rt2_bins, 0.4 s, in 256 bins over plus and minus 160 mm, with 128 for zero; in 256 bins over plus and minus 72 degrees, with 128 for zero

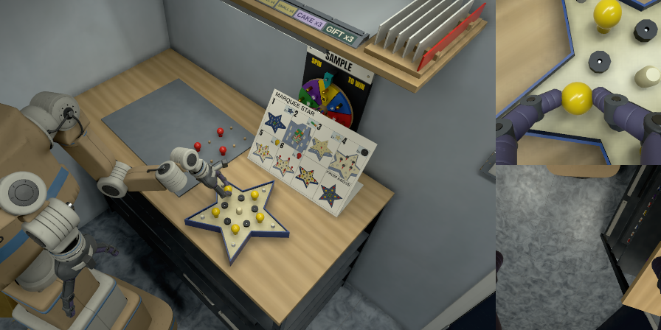R 347 -21 364, 0 0 -100, 0 100 0, 126, tips 0 -74 146, 0 74 147. L 404 501 76, 43 33 -84, 61 -79 0, 22, tips 0 18 146, 0 -20 146. Base. Camera 777 -189 1158, -25 58 -77, 91 41 1

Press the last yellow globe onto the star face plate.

0 128 128 128 128 128 128 0 128 128 128 128 128 128 128 128 126 128 128 128 240 128 128 128 128 128 128 128 128 128
